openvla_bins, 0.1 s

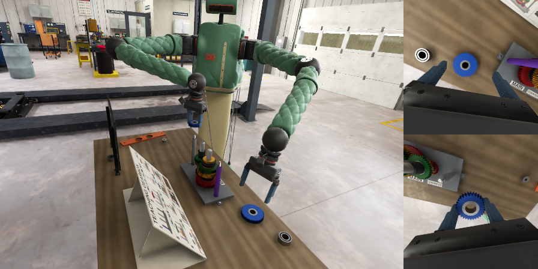R -37 -58 1103, -6 90 44, -80 -31 51, 57. L 197 211 806, -29 93 23, -65 -37 66, 105. Base. Camera 1395, 6 -90 -43

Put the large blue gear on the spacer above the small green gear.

134 133 111 128 131 129 104 129 139 131 126 123 127 244 128 128 128
